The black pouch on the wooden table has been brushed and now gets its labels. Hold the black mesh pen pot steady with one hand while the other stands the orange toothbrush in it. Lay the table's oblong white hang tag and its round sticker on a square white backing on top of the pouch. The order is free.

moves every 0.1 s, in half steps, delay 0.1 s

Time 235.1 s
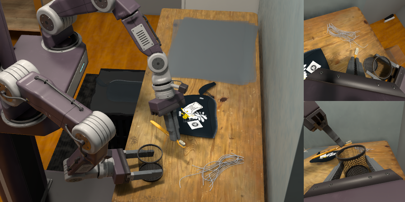C541 R490790511593522528529500404079e449719475 L505779526519591463423490436004e456670576

L463424440452532498500
L465428443448530493500
L467434445447524487500
L470438449447520481500
L474446454450514477500
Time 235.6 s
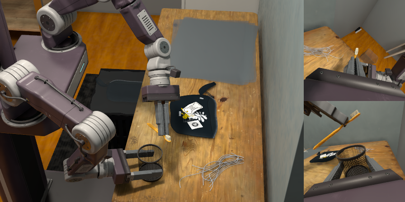C541 R490790511593522528529500404079e449719475 L495757510504566425408473471004e455665582

L476454458454510476500
L479460462456504472500
L479466464460500470500
L481474468464498471500
L482484476468498473500
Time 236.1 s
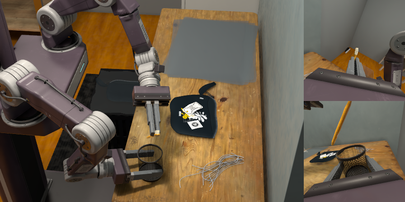C541 R490790511593522528529500404079e449719475 L490746499508534406402485486004e457669579

L487504489474498480500
L490526501479498486500
L493548509487500493500
L495560516
L496566518
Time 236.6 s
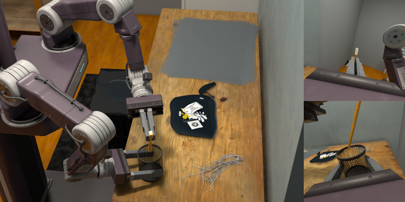C541 R490790511593522528529500404079e449719475 L486748496514509401401500486004e461682573

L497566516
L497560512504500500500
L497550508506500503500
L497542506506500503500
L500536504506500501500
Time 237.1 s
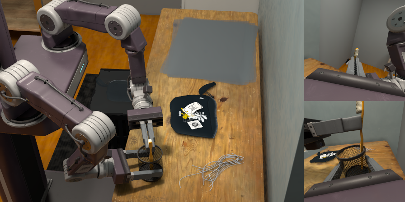C541 R490790511593522528529500404079e449719475 L485763499514510401401500486004e466695573

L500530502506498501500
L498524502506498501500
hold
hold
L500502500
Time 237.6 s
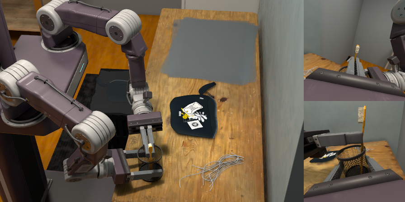C541 R490790511593522528529500404079e449719475 L485770500514513402401500486004e466699572

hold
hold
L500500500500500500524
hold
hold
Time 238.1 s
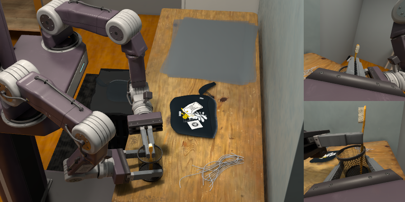C541 R490790511593522528529500404079e449719475 L485770500514514402401500486009e466698572

hold
L497500508
L496496518
L495488534
L492480545
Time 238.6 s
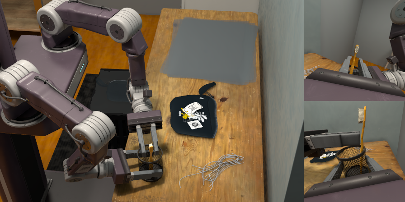C541 R490790511593522528529500404079e449719475 L485769502514514402401500485028e467698573

R500502500500500500531 L491472553500502500513
L491466555
L493460556498502500525
L491456555498500500500
R490498499 L492460549500500500507
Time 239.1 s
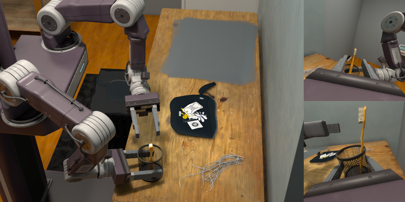C541 R490790511593522528529500404079e449719475 L483760516514514402401500486053e469689583

R472494494 L493468537
R451488486 L496480524
R430482478 L497492512
R418476475500500500500
R414472476
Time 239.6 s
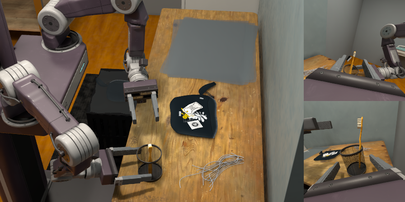C541 R478787507593523527528500404110e439719464 L482754523514514402401500486060e469681591

R423476481
R441482485
R463490491
R482496496
hold
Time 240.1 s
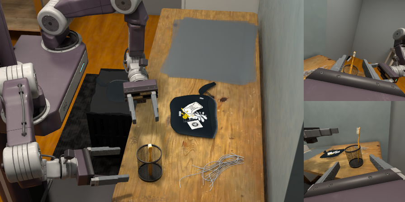C541 R463782503594523527528500404110e409716448 L482754523514514402401500486060e469682591

hold
hold
hold
hold
hold
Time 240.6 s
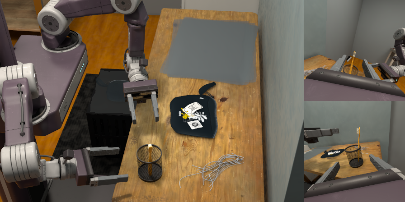C541 R463782503593523528528500404110e407716447 L482754523514514402401500486060e469682591

hold
hold
hold
hold
hold
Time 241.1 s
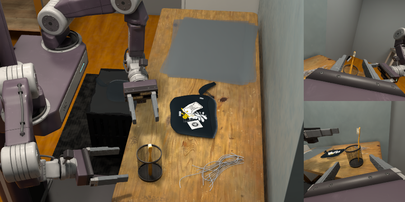C541 R463782503593523528528500404110e407716447 L482754523514514402401500486060e469682591

done
